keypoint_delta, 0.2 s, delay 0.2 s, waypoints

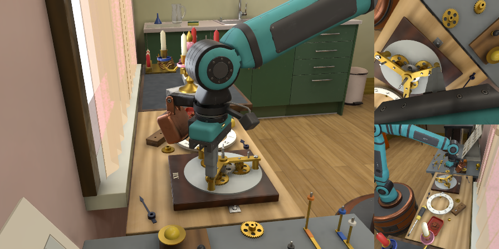R 41 346 563, 0 100 0, -45 0 -89, 0. Camera 417, -1 39 92, 100 3 0

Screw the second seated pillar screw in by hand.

R500508500507500494493500506
